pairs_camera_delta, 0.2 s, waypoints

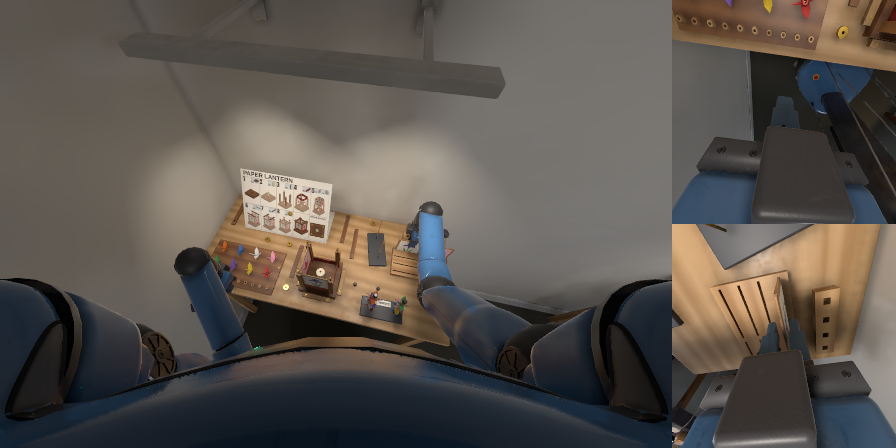R 327 79 967, -1 54 84, 22 -82 53, 18. L -359 215 750, -1 54 84, 96 24 -14, 0. Base. Camera 965, 0 -54 -84

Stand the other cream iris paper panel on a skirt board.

R: position x=+0 y=+28 z=+45 rotation rx=+0.2 ry=+0.5 rz=-0.3 | L: position x=+0 y=+0 z=+0 rotation rx=+0.4 ry=+0.0 rz=-0.1 grip=+1 | base forward=+0 left=+0 turn_left=+0.0
